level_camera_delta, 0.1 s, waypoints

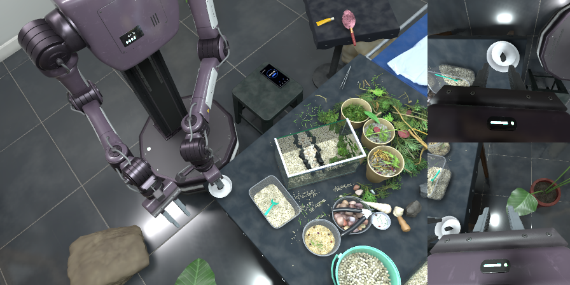R -267 1007 246, 46 74 -49, -67 -7 -74, 36. L -164 1072 387, 17 98 -12, -52 19 83, 39. Camera 1155, -15 89 44, 99 16 0

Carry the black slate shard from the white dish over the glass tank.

R500500500501500501500 L500500500500500500500
